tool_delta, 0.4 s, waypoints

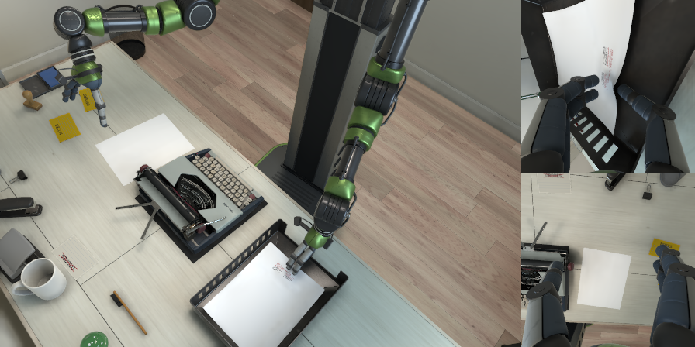R -448 843 819, -23 95 -23, -80 -5 59, 126, tips 0 -75 145, 12 74 147, -12 74 147. L 179 1082 458, -46 74 -48, 52 67 54, 26, tips 0 23 145, 12 -21 146, -12 -21 147. Camera 1119, 6 81 59, 100 -7 0

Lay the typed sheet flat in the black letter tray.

R500500500t500500500 L500508473499500500501t500500500i500500500m500500500
